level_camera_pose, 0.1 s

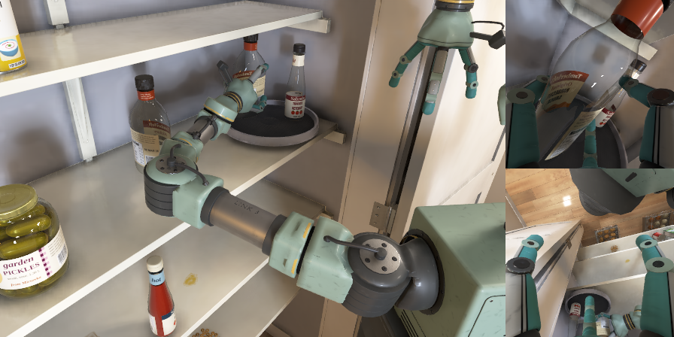R 344 247 708, 0 100 0, -99 0 -11, 142, tips 0 -82 147, 71 41 147, -71 41 147. L 14 357 1074, 38 -4 92, 46 -86 -22, 91, tips 0 56 147, 48 -26 147, -44 -24 147. Camera 509, 1 51 86, 100 -2 0
R586562427500600500401500489142t500500500i500500500m500500500 L504589519538496592546414478091t500500500i500500500m500500500

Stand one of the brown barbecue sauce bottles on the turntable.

L507592534537499593546414480076t500494500i486510499m509500499
